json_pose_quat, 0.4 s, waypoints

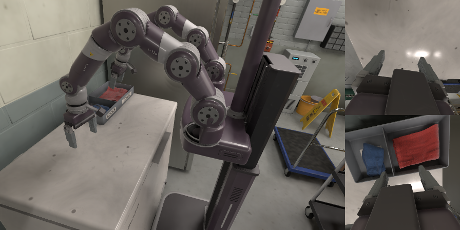R 591 -230 1004, 29 -5 -95, -1 -100 5, 86. L 499 224 978, 0 0 -100, -17 -99 0, 94. Base. Camera 82 728 1484, 14 -83 -54, -97 -23 10
{"right": {"position": [0.591, -0.230, 1.004], "rotation": [0.027, 0.988, -0.001, 0.149], "gripper": 0.086}, "left": {"position": [0.499, 0.224, 0.978], "rotation": [0.002, 0.996, -0.085, -0.002], "gripper": 0.094}, "base": [0.000, 0.000, 0.000]}

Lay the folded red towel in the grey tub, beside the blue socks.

{"right": {"position": [0.555, -0.241, 1.033], "rotation": [-0.003, 0.982, -0.006, 0.187], "gripper": 0.094}, "left": {"rotation": [0.001, 0.996, -0.085, -0.001]}}
